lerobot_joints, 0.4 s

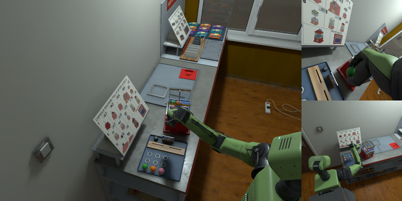R joints 30 35 106 -110 44, 529 -434 227, 1 -10 -100, 56 -82 8, 30, tips 15 24 124, 24 68 125, 6 71 125, -10 42 57. Torso joints 719. Base. Camera 335 426 1210, 26 -69 -67, -94 -34 -2
{"j1.pos": 30.0, "j2.pos": 35.2, "j3.pos": 106.1, "j4.pos": -110.4, "j5.pos": 43.9, "grip.pos": 31, "thumb_x.pos": 14.7, "thumb_y.pos": 24.3, "thumb_z.pos": 124.2, "index_x.pos": 23.6, "index_y.pos": 68.5, "index_z.pos": 124.9, "middle_x.pos": 6.4, "middle_y.pos": 70.6, "middle_z.pos": 124.7, "ring_x.pos": -10.1, "ring_y.pos": 42.0, "ring_z.pos": 57.1, "t1.pos": 719.4, "forward.pos": 0.0, "left.pos": 0.0, "turn_left.pos": 0.0}

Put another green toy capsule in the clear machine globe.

{"j1.pos": 38.1, "j2.pos": 42.7, "j3.pos": 101.8, "j4.pos": -113.4, "j5.pos": 41.2, "grip.pos": 16, "thumb_x.pos": 14.9, "thumb_y.pos": 31.1, "thumb_z.pos": 122.2, "index_x.pos": 23.0, "index_y.pos": 64.6, "index_z.pos": 124.0, "middle_x.pos": 6.4, "middle_y.pos": 67.8, "middle_z.pos": 123.9, "ring_x.pos": -10.1, "ring_y.pos": 41.7, "ring_z.pos": 57.4, "t1.pos": 719.4, "forward.pos": 0.0, "left.pos": 0.0, "turn_left.pos": 0.0}
